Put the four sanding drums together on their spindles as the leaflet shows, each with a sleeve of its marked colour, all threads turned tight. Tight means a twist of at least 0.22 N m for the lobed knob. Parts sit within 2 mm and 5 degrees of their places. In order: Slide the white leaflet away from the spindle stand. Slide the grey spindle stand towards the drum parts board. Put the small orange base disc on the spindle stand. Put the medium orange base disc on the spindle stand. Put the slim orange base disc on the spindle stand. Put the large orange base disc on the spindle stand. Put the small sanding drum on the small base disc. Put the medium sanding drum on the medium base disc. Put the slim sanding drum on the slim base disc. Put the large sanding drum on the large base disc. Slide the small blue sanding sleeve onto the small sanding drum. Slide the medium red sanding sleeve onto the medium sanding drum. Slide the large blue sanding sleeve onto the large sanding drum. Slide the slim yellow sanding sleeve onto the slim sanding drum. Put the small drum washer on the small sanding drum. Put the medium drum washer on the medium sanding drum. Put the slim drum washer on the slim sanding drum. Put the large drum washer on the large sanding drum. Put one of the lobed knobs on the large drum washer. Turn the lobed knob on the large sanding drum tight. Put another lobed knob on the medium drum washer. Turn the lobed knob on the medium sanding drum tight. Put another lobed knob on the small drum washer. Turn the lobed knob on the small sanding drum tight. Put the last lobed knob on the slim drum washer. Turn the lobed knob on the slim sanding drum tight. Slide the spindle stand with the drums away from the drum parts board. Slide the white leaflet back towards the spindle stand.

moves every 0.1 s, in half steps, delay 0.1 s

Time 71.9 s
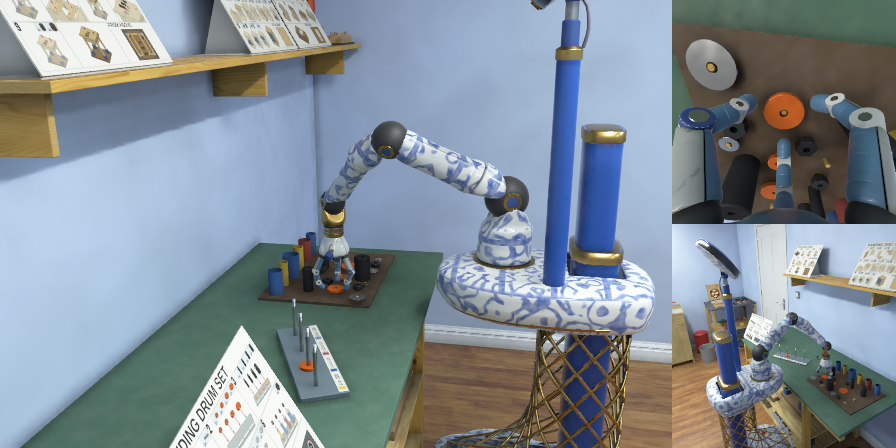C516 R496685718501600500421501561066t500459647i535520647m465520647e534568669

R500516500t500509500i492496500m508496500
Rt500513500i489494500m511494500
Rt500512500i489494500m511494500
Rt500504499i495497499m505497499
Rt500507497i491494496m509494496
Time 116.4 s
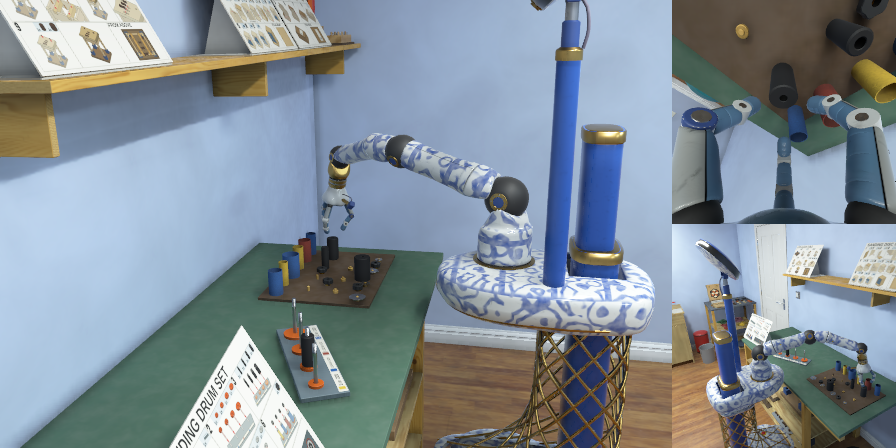C516 R492663795487598514401488489058t500463646i532518647m468519647e546585721

R500534500
R500542500
R500544498
R500540498
R500532500
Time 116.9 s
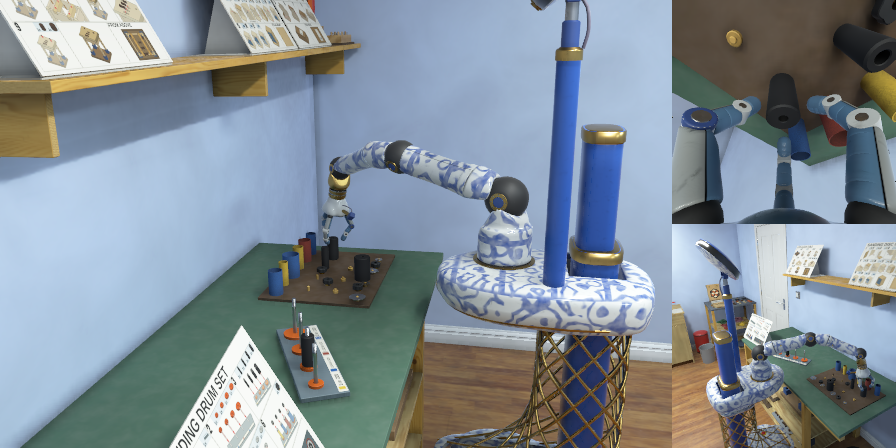C516 R492672795487598514401488489058t500463646i532518647m468519647e545589721

R500522502t500502501i498499500m503498500
R500512500t500507501i493496500m508495500
Rt500511500i490494500m511493500
Ri493496500m507496500
Rt500507498i492496498m508495497
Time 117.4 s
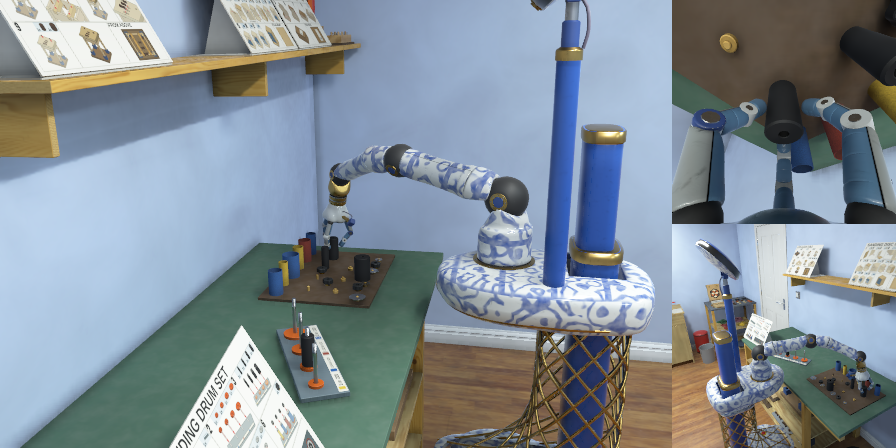C516 R492678795487598514401488489045t500470647i527515647m474515647e545592722

Rt500513495i484491493m516491492
Rt500520491i476486487m524486486
R500496500t500521491i475486486m525486486
R500482500t500520491m524486486
R500464500m523486487
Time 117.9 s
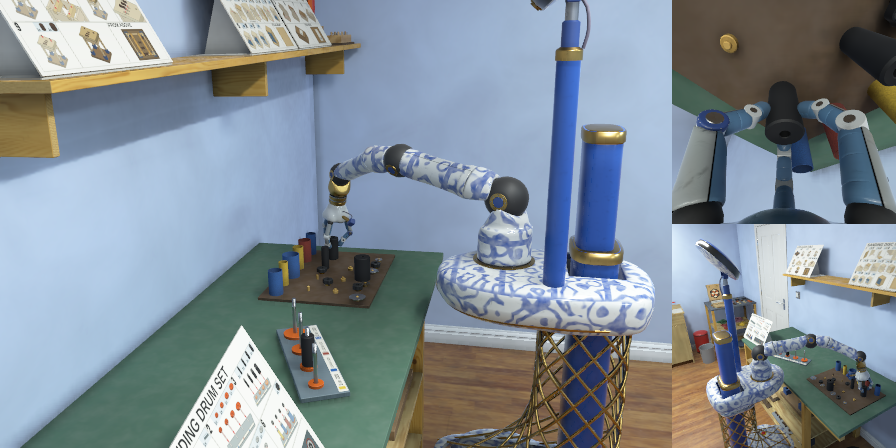C516 R492677795487598514401489489033t500475646i522512646m480512645e545592722

R500446492
R499436478e494448466
R496430451
R495432427500500500500
R494440409
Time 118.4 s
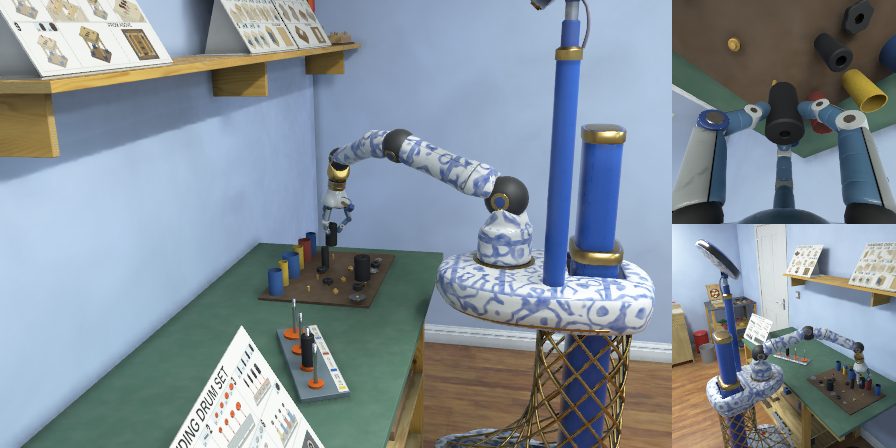C516 R491662788486598514401488489033t500475646i522512646m480512645e544580715

R492450399
R491458395500500498500
R492466393
R492470391e506452416
R492474391
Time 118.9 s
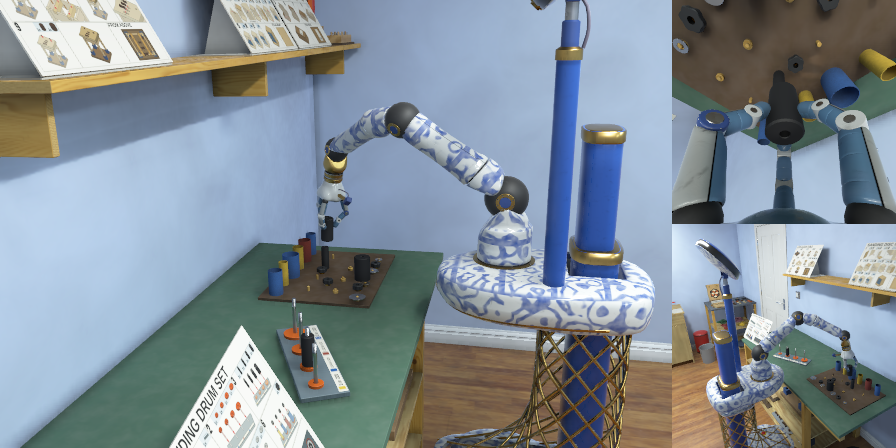C516 R489650761486598515401488489033t500475646i522512646m480512645e544559694

R490478391
R491480389
R491482389
R491482387e520476429
R490484389e520480431
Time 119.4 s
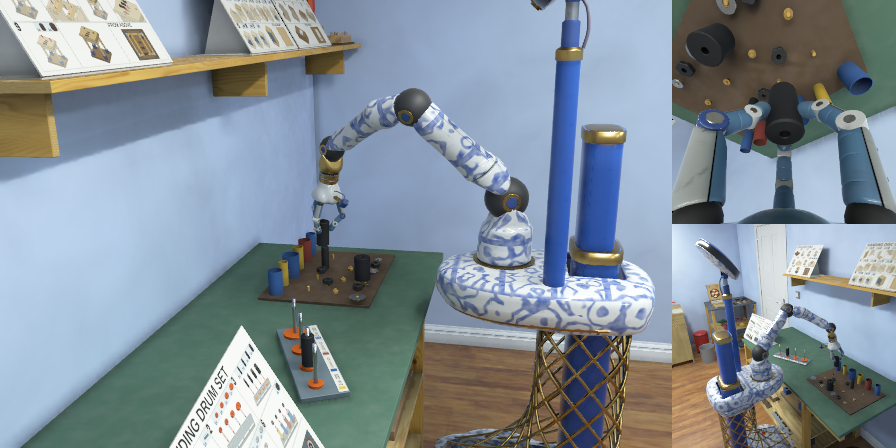C516 R487644732486598515401488489033t500475646i522512646m480512645e549549674

R490488389e521484435
R492490391e522486439
R491490389
R491490389
R491494389i476486486m522486488
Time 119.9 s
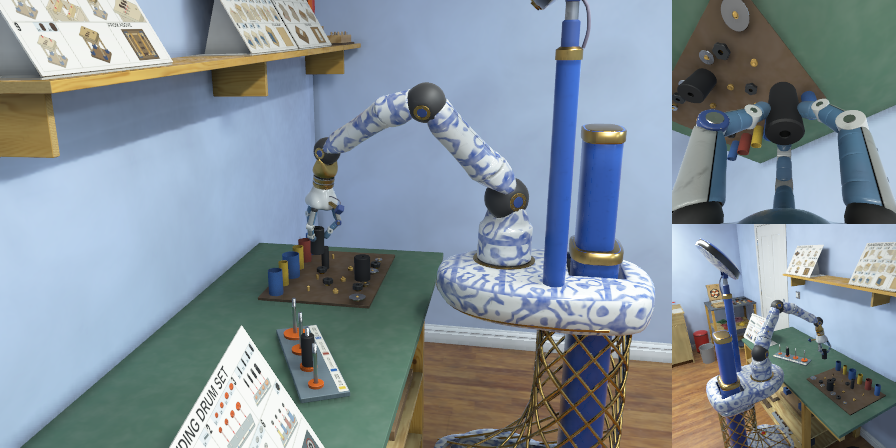C516 R484641703486598516401488489033t500475646i522512646m480512645e555544656

R490494389
R490494389e518506446
R491496389e517510444
R491498389
R490500389
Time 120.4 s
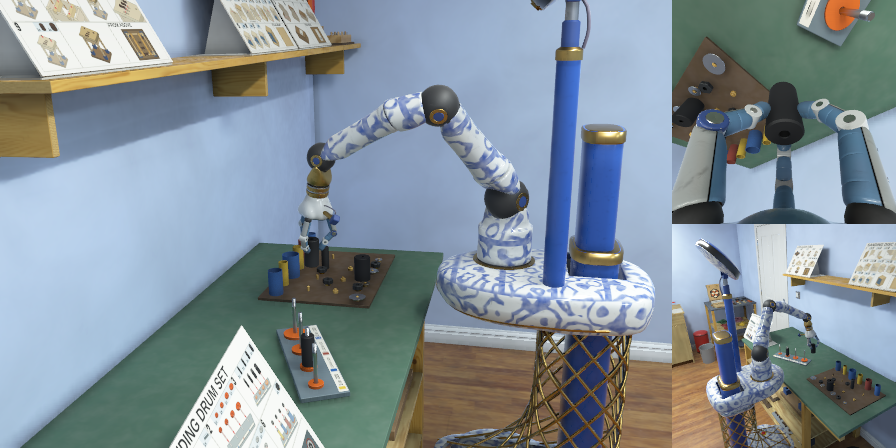C516 R481640673487598516401488489033t500475646i522512646m480512645e560545642

R490500389
R491502389
R491504389
R492506391e505530452
R490510393
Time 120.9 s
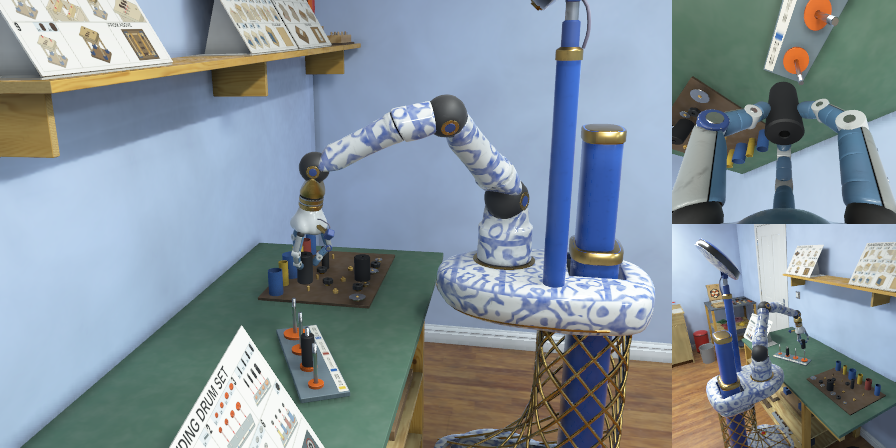C516 R478641643487598516401488489033t500475646i522512646m480512645e563549630

R493514403
R494516417
R496518443
R498518466
R498512484
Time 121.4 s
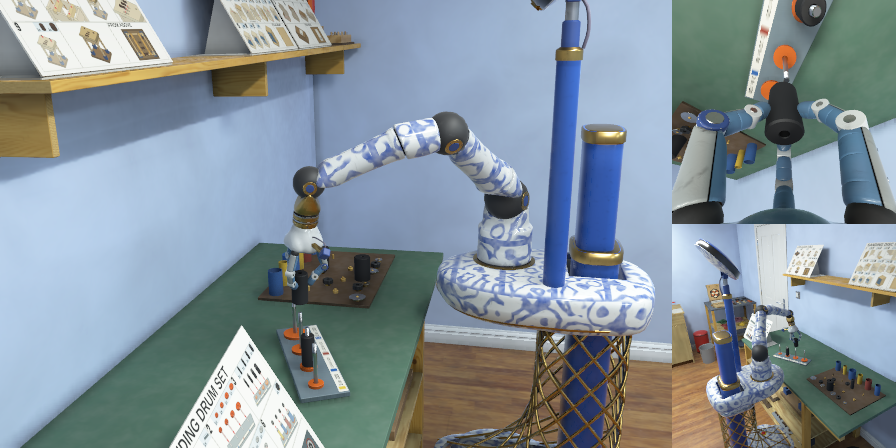C516 R477645622487598516401488489033t500475646i522512646m480512645e562558620

hold
hold
hold
R500502500
R500504500498500499500
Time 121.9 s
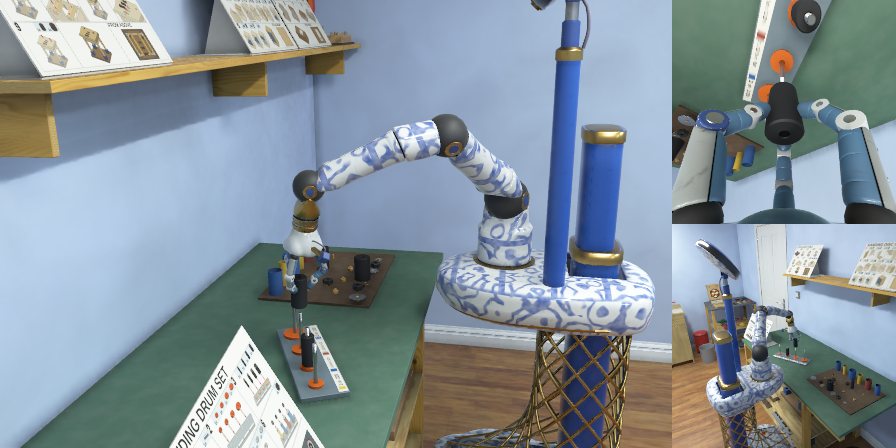C516 R476646621486598516401488489033t500475646i522512646m480512645e562559619

R500504502
R499504502498500499500
R499504502495500497500t500520490m521485488
hold
R500502502498500499500
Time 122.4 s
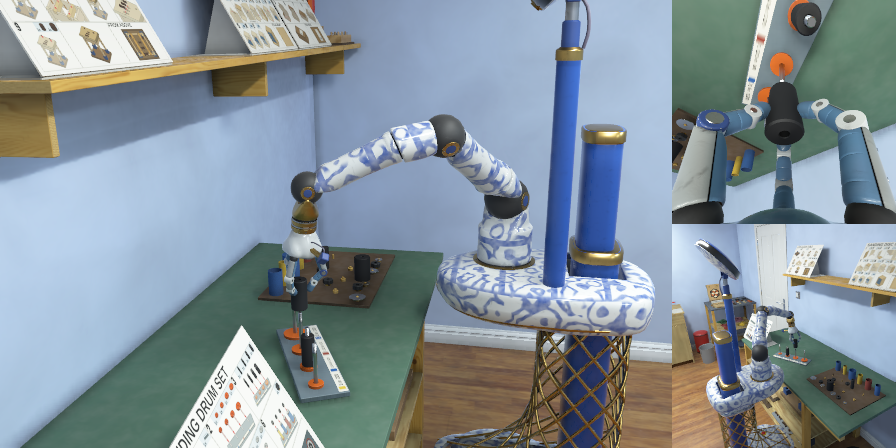C516 R476648621488598513401490489033t500475646i521512646m479511645e560559620

R502502500498500499500
R500502500498500499500
R499502502498500499500
R500504502498500499500
R500504502498500499500
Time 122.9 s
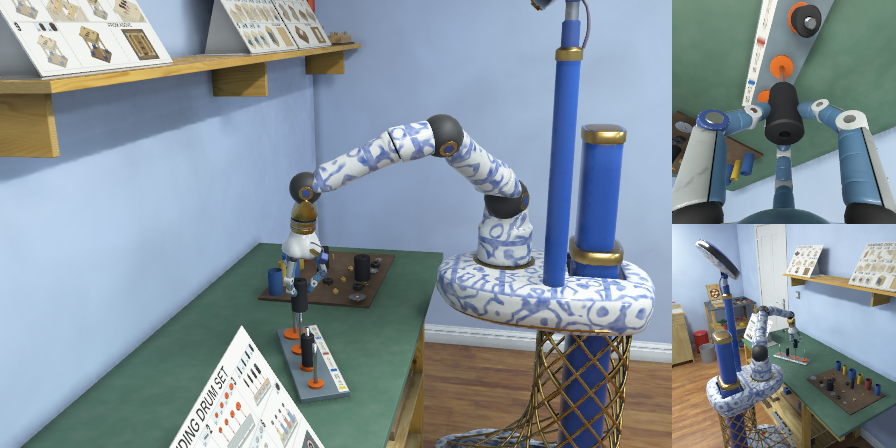C516 R476649621490599511401491489033t500475646i521513646m479511646e559559621

R500506500
R500510500
R500512500i477485485m522486488
R500512500
R500516500
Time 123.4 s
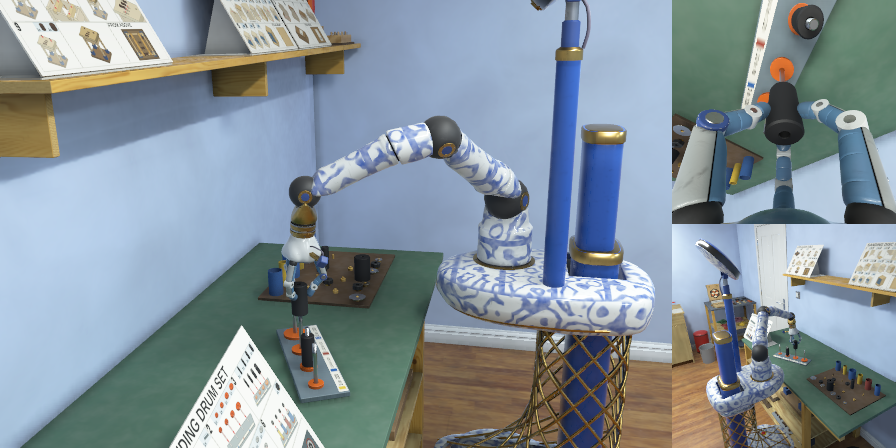C516 R476652621490599510401491490033t500475646i521512645m479512646e558560622

R500522500
R500534500
R500546502
R500556502
R502558500e488530486
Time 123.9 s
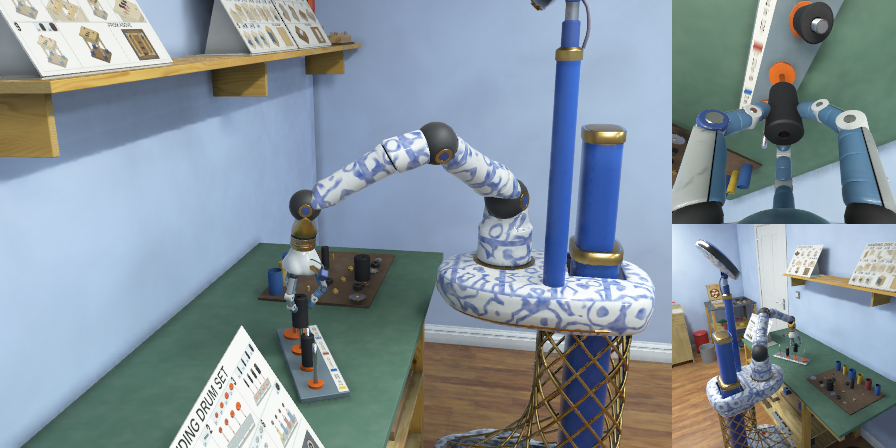C516 R476661621490599510401492490033t500475646i521512645m479511646e556563621

R500554500
R500548500
R500536500
R500524500t500516493i482488491m517490492
R500512502t500506498i494496498m506496498
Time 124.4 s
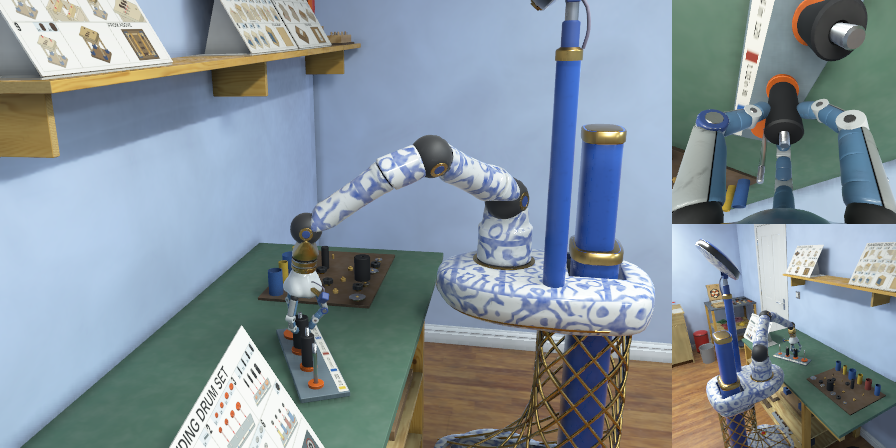C516 R476673621490599510401491490033t500475646i521512645m479511646e553570618

Rt500499500i500501500m499500500
R500500500t500499500i500501500m499500500
Rt500499500i501501500m498501500
Rt500498500m498501500
Rt500494500i505503500m494504500
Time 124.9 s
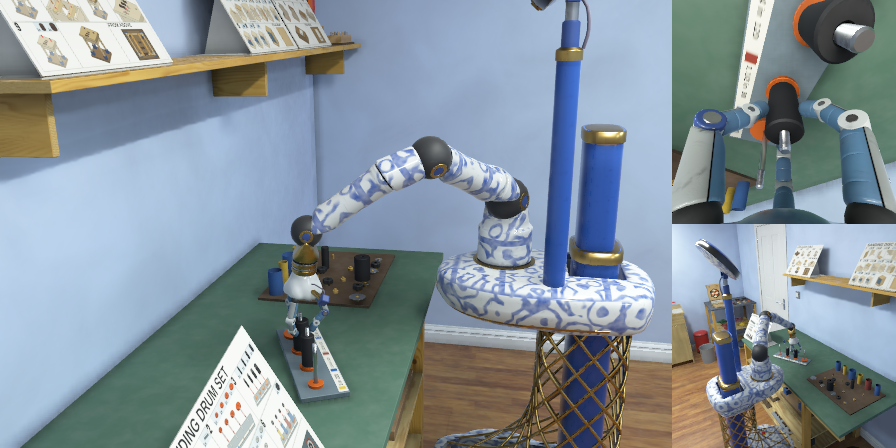C516 R476674621490599510401491490037t500473646i523513646m478512646e553571618

Rt500492500i507504500m493504500
Rt500495500i505503500
hold
R500496500m498501501
R500482500i501501501
